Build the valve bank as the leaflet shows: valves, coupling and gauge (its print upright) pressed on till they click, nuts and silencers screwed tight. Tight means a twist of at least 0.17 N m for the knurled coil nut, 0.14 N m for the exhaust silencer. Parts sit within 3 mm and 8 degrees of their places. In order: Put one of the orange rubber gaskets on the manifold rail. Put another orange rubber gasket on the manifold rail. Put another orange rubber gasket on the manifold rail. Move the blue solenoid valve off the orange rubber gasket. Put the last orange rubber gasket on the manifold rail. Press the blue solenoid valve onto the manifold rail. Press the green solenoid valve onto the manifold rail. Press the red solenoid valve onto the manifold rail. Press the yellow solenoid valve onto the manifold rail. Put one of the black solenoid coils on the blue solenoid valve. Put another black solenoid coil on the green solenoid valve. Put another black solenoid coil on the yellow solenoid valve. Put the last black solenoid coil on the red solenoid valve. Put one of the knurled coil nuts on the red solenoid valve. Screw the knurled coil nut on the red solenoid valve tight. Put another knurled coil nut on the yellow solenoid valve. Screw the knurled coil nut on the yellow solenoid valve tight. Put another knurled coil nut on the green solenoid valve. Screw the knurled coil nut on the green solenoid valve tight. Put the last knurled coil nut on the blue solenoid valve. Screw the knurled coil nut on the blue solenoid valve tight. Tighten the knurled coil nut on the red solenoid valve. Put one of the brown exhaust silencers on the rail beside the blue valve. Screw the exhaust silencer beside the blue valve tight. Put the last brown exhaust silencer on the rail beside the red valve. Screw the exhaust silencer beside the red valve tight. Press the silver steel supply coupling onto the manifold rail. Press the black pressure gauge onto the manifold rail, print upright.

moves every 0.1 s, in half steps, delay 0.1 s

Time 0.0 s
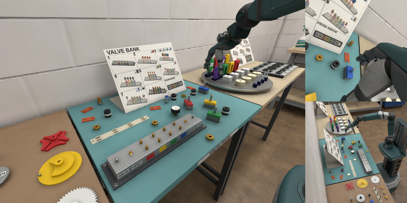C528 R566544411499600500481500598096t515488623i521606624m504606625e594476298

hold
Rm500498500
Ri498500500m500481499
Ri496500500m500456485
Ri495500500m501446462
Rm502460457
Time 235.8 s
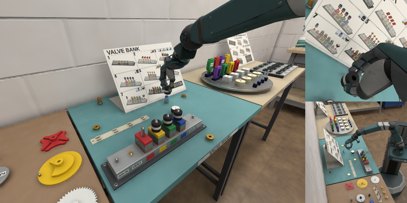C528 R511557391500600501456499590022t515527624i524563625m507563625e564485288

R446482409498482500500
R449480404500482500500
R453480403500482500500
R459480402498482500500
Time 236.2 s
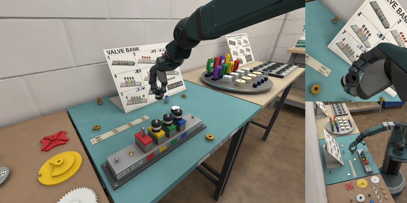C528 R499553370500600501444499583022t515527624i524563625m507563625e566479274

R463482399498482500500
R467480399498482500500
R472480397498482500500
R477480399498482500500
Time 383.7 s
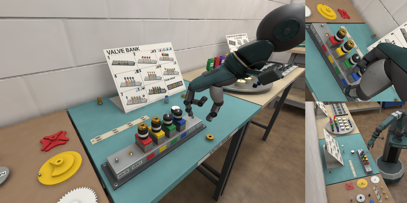C528 R527552330500600500414500551020t515522624i515571626m506544574e627478275

hold
hold
R515508511500504500500
R534518524500508500500
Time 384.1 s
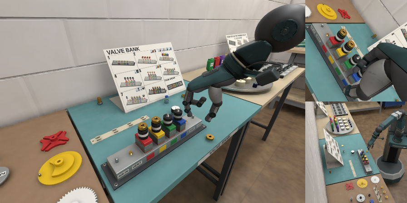C528 R527552331500600500414500551020t515522624i516571626m506544574e628478275

R548534535500512500500
R556550542500514500500
R560562543500514500500
R559566539500514500500
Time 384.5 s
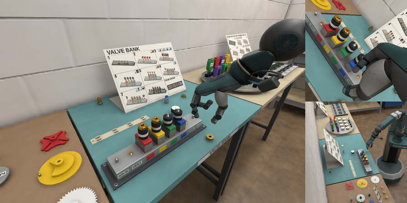C528 R537560338500600500419500558020t515522624i516571626m506544574e630477276

R552564532500512500500
R540560526500510500500
R526548517
R514534509
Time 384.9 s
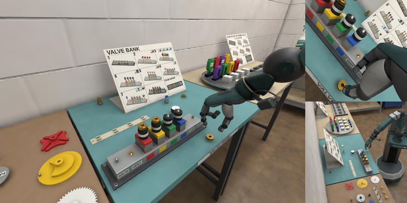C528 R545571343500600500423500564020t515522624i516571626m506544574e630478277

R507520505
R503512504500500500500
hold
R500502500
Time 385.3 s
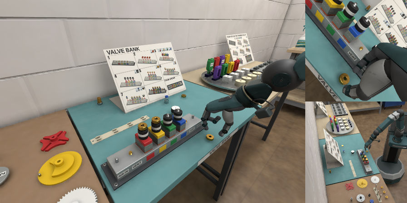C528 R547577344500600500424500565020t515522624i516571626m506544574e628478279

hold
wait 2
R492508502
R486516501500498500500
R488522500
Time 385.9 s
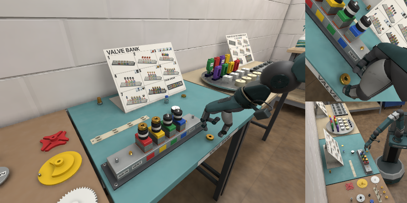C528 R546578344500600500424500565020t515522624i516571626m506544574e627479280

R496524501
R500520500
R500516500
hold
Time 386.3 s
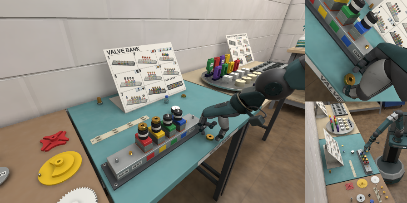C528 R545582344500600500424500564020t515522624i516571626m506544574e625479281

R500504500
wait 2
Rt500506500i500494500
hold
Ri500494500
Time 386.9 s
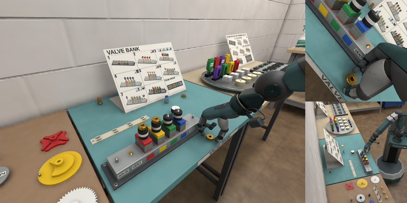C528 R545583344500600500424500564016t515525624i516568626m506544574e625480282

Rt500505500i500494500
Ri500493500
Rt500501500i500497499
Rt500504499i500494498m500500499
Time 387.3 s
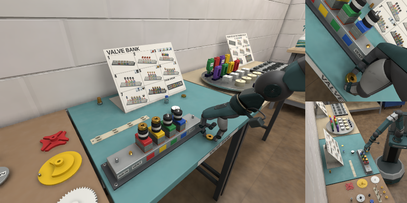C528 R545583344500600500424500564010t515528625i515564627m506544574e625480282

Rt500509497i501491496m500500497
Rt501511497i502490497
Rt501511497m500500497
Rt501512497i502490497m500500497
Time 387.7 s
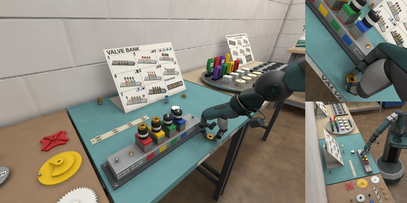C528 R545583344500600500424500564009t515529624i516562625m506544572e625480282

R500498500i501489497m500500497
Rt501511497m500500497
R500494500
R500488500m500500497
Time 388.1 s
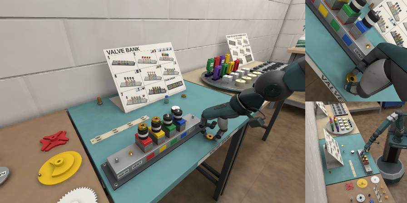C528 R545583344500600500424500564009t515529624i515562625m506544568e625479282

R500466500
R496442499m500500497
R486418501500498500500
R472404502500496500500m500501497
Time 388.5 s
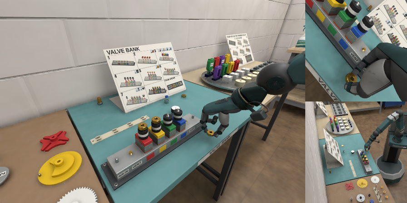C528 R544574344500600500423500564009t515529624i515563626m506544565e628478279

R449406502500494500500
R429420501500490500500
R410440500500488500500
R400454498500488500500
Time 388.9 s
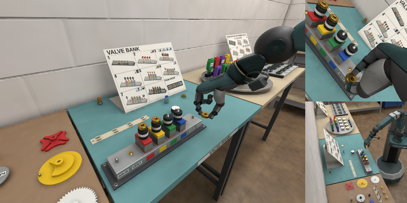C528 R533556345500600500420500560010t515529624i515563626m506545563e625479280

R396468493500488500500
R398476489500488500500
R420484490500492502500
R443492491500494502500
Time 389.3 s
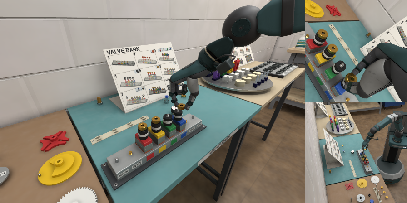C528 R513550344501600500415501553010t515529624i515563626m506545562e612485285

R470498494
R485504497
hold
R498500498
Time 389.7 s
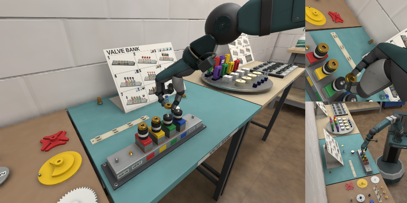C528 R507550343501600500414501551010t515529624i515563626m506545562e609486286

hold
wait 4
R500500498
Rt500510498
hold
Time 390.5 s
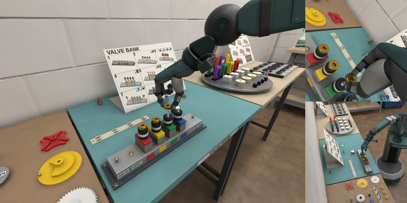C528 R507550343500600500414500551010t515529624i515563626m506545562e609486286

hold
R502512502
R503522504
R502526502
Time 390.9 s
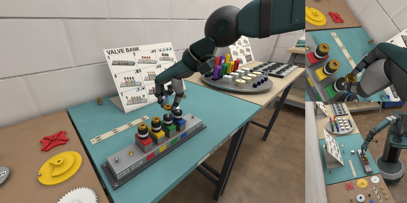C528 R507551343500600500414500551010t515529625i515562626m506545562e609486286

R500520502
R500514500
R500510500
R500508500
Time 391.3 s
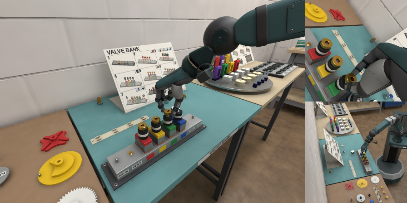C528 R507555343500600500414500551010t515529625i515562625m506545562e608487287

R500506500
Rt500511497
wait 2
Rt501504499i501497499m500500501
Rt500496500i500504500m500500502
Rt498495500i501504500m500500503
Rt493497500i506502500
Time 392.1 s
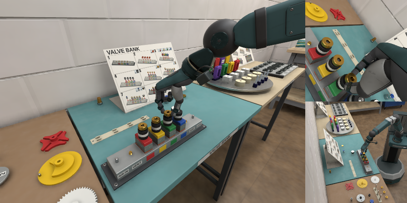C528 R507556343500600500414500551013t515527625i516564625m506545564e608487287

Rt488502500i511498500m500500502
Rt486506500i513494500m500499502
Rt491508500i509493500
Rt498508500i502493499m500500502
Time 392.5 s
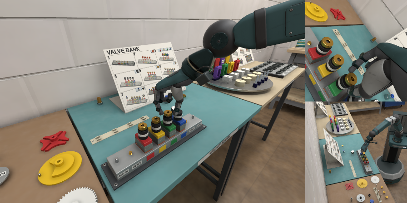C528 R507556343500600500414500551010t501528625i529562626m506544567e608487287

Rt505510499i496491498
Rt508510499i494490497
Rt508505500i495494499
Rt508504500i496494498
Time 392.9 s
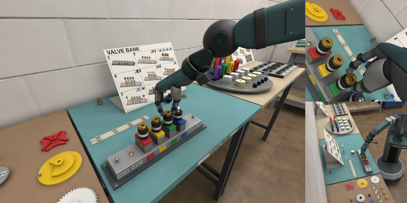C528 R507556343500600500414500551001t502535625i528556625m506545568e608487287

Rt509504500i496494498
Rt509505499i495494497m500500501
Rt510505498i494494497
Rt510506498i494494497
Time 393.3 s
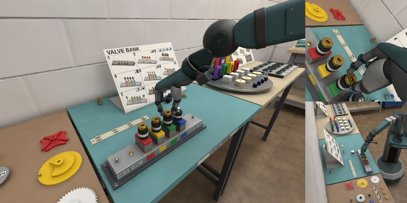C528 R507556343500600500414500551005t505532625i524559626m506545569e608487287

Rt510507498i494493497
Rt510508498
Ri497492497
Rt503499500i498501500
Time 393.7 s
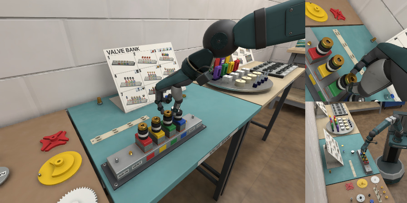C528 R507556343500600500414500551010t513528625i517562626m506545569e608487287

Rt501497500i499504500
Rt500496500i500504500
Rt496498500i504503500
Rt491501500i510500500
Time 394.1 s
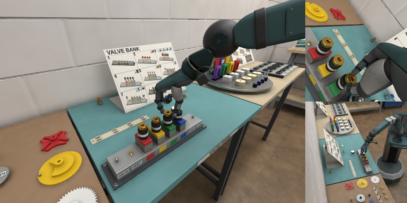C528 R507556343500600500414500551015t514525625i516565626m506545569e608487287

Rt487505500i513495500
Rt488507500i511493500
Rt495508499i504493499
Rt503509499i498492498
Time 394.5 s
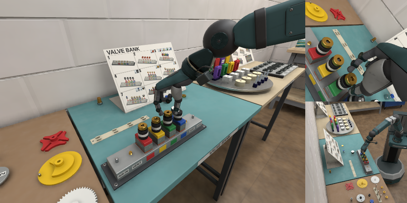C528 R507556343500600500414500551008t500530625i530561626m506545569e608487287

Rt508510499i495490498
Rt509506500i495493499
hold
Rt508505499i495494497
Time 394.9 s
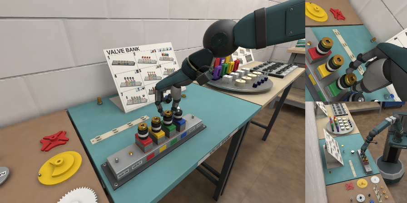C528 R507556343500600500414500551002t503534625i528557626m506545569e608487287

Rt508505499i495494497
Rt510505498i495494497
Rt511506498i495494497
Rt511507498i494493497
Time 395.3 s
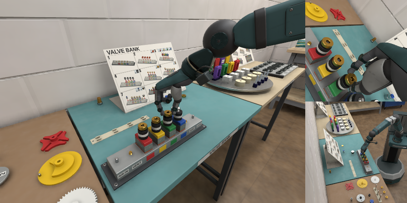C528 R507556343500600500414500551006t506531625i524560626m506545569e608487287

Rt510508498i494492497
Rt509509498
Rt505500500i497500500
Rt503498500i499503500
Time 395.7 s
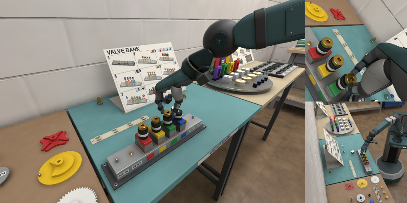C528 R507556343500600500414500551010t512528625i516562626m506545569e608487287

Rt502496500i500504500
Rt499497500i503503500
Rt493500500i508501500
Rt487504500i512497500
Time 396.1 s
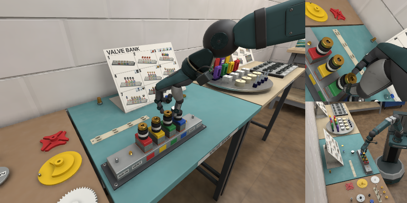C528 R507556343500600500414500551016t514524625i517566626m506545569e608487287

Rt487507500i512494500
Rt492508499i507493499
Rt500509499i500492499
Rt506510499i495490498
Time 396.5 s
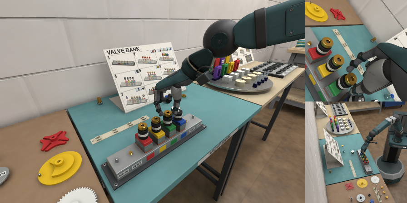C528 R507556343500600500414500551006t500532625i530560625m506545569e608487287

Rt508509499i494490498
Rt508505500i495493498
Rt509505500
Rt509505499i495494497
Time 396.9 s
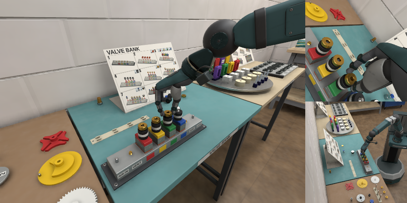C528 R507556343500600500414500551002t502534625i527558626m506545569e608487287

Rt510505499i495494497
Rt510506498i494494497
Rt511506498i494493497
Rt511507498i495492497
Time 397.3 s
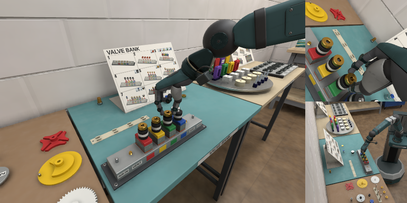C528 R507556343500600500414500551007t507531625i522561626m506545569e608487287

Rt510508498i496491497
hold
Rt503498500i498501500
Rt501496500i499504500
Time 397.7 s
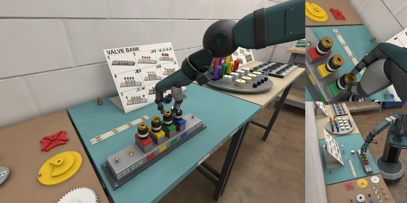C528 R507556343500600500414500551010t514529625i515563626m506545569e608487287

Rt500496500i501504500
Rt495498500i505502500
R500500500t489502500i511498500
Rt486506500i513494500
